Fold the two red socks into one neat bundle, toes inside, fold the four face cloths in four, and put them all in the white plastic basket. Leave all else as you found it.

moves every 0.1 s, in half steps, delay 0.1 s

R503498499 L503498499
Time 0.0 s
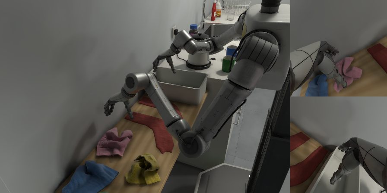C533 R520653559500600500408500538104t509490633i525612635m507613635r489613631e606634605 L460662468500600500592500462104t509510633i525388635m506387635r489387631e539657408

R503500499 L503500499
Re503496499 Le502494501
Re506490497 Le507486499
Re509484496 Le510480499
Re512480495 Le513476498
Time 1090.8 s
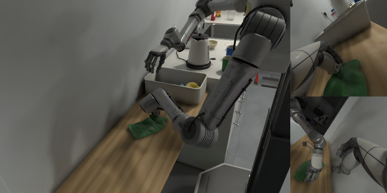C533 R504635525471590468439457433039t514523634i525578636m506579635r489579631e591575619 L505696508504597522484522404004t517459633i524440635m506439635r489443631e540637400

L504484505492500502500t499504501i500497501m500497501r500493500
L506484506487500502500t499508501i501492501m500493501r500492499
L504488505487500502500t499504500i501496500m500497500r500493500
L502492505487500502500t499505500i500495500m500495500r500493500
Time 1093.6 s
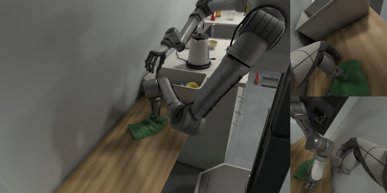C533 R504635526471590468439457433039t514523634i525578636m506579635r489579631e591575619 L504698509497598479484479404040t514478635i525421635m507421635r488421631e532635415

hold
Lt500502500
hold
L502500496
Lt500500499
Lt500499499r500501500
L500502496t500498499r500504500
L501500494t501490499i500504500m500502500r500505500
L499500493503500499500t502480496i499510498m500505499
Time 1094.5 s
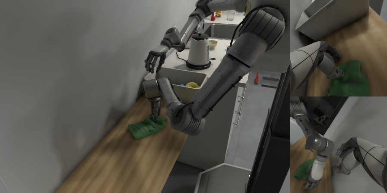C533 R504635526471590468439457433039t514523634i525578636m506579635r489579631e591575619 L504698508497598479484479404039t514477633i525422635m507422635r489424631e532635415

L499500493t502475494i499513497m500506498
L501500494504500500500t502475492i499514496m500508498r500503500
L501500494t501478492i499513496m500509498r500504500
L501500494t500485495i499510498m500508499r500505500
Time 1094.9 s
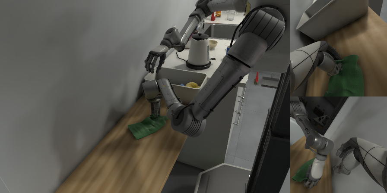C533 R504635525471590468439457433039t514523634i525578636m506579635r489579631e591575619 L504699507497598481484481403004t518453628i524436632m507430633r489427632e533635413

L499500493503500499500t500486495i499509498m500506499r500505500
L499500493t500485494i499511497m500506499r500505500
L500502491503500499500t501484493i499513496m500507499r500506500
L500502491t501483492i499514495m499507498r500505500
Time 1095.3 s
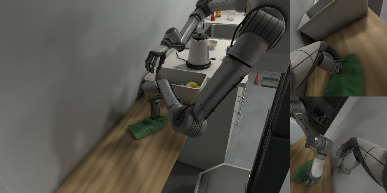C533 R504635526471590468439457433039t514523634i525578636m506579635r489579631e591575619 L504699507498599483484483403001t519452629i524436633m507434633r488433632e533635412

L500500491503500499500t501483492i499514495m499507498r500504500
Lt501482492i499515495m499507498r500503500
L501500494503500499500t501482492i498515495m500507498
L502502492t501481491m500508497r500503499
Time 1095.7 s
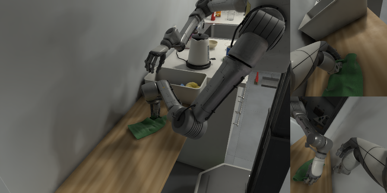C533 R504635526471590468439457433039t514523634i525578636m506579635r489579631e591575619 L504699506498599485484484403000t518452630i525437634m506435634r488437632e533635410

L500502491502500501500t501480491i498516494
L501500494502500501500t501480490m500508497r500503499
Lt502480490i498517494r500502500
L500502496t502479490m500509497r500502500
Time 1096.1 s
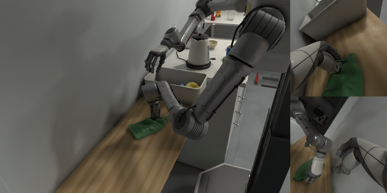C533 R504635526471590468439457433039t514523634i525578636m506579635r489579631e591575619 L504699505498599486484486402000t518452630i525437635m506436634r488439632e534635409

Lt502479490r500502500
Lt502478489i497517493m500510496
Lt502478489r500503500
Lt502478489
Lt502478489
Lt502478489
L501498498t502478489
L500492496t502478489
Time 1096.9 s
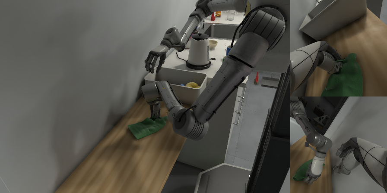C533 R504635526471590468439457433039t514523634i525578636m506579635r489579631e591575619 L504698505498599486484486402000t518452631i525437635m506436635r488441632e534635409

L500482496t502478489
L498470495t502478489
L498460495t502478489
L499454493t502478489
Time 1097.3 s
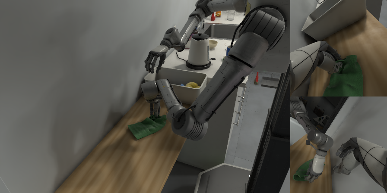C533 R504635525471590468439457433039t514523634i525578636m506579635r489579631e591575619 L503693504498599486484486402000t518452631i525438635m506436635r488442632e532633407

L501466494t502478489
Lt502478489i497517493
Lt502478489
Lt502478489
Lt502478489
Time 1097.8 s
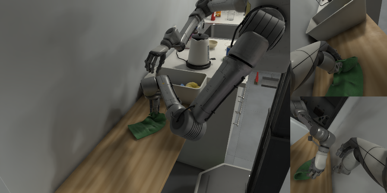C533 R504635526471590468439457433039t514523634i525578636m506579635r489579631e591575619 L503689503498599486484485402000t518452631i525438635m506436635r488442632e531632406

Rt500501500i500498500m500499500r500499500 Lt502478489
Rt501505500i500495500m500495500r500496500 L500492496502498501500t502478489
R501498498499500497500t500506499i500496499m500498500r500495500 L498486492502496501500t502478489
R501498498499502497500t500501500i500498500r500500501 L497482489503496499500t502478489
R501498498499502497500t500501500i500499500m500498500r500498500 L495482488503496499500t502478489
